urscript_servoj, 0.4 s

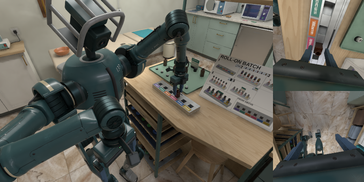R joints 113 53 -91 120 -70 98 -112, 366 -199 232, 0 0 -100, 0 -100 0, 110. L joints 135 3 129 132 73 37 51, 255 426 71, 5 -3 -100, 32 95 -1, 42. Torso joints 439. Base. Camera 580 -348 685, -53 60 -60, 77 64 -4
servoj([1.9684, 0.9318, -1.5916, 2.0881, -1.2148, 1.7100, -1.9626]) # right
rq_move(0) # right
servoj([2.3486, 0.0476, 2.2545, 2.3066, 1.2732, 0.6491, 0.8931]) # left
rq_move(158) # left
set_torso([0.439])
set_base([0.000, 0.000, 0.0000])

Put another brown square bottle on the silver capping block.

servoj([1.9682, 0.9330, -1.5916, 2.0888, -1.2150, 1.7098, -1.9630]) # right
servoj([2.3892, -0.0363, 2.1744, 2.3135, 1.1672, 0.7446, 0.9785]) # left
set_base([0.000, 0.000, 0.0001])
